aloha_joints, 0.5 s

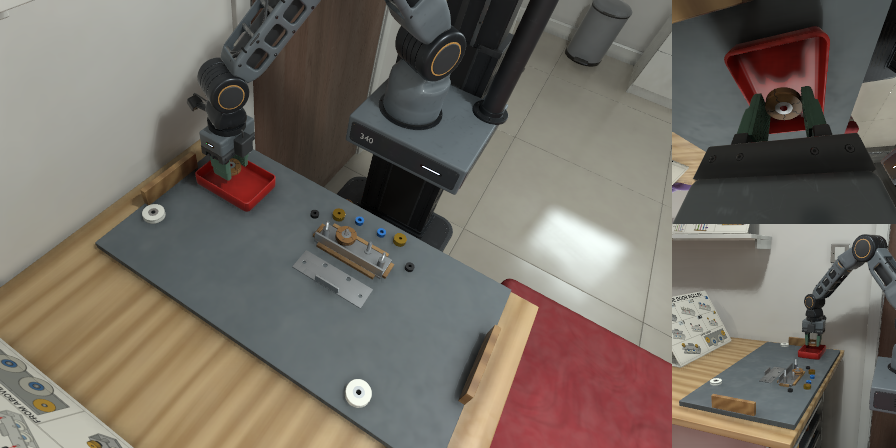R joints 28 35 103 0 43 -117, 469 -216 72, 0 0 -100, -100 1 0, 41. Torso joints 461. Camera 948 244 726, -57 -25 -78, -52 84 12
[0.486, 0.603, 1.791, -0.002, 0.747, -2.047, 0.43, 0.461]

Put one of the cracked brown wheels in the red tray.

[0.486, 0.638, 1.796, -0.002, 0.706, -2.047, 0.33, 0.461]
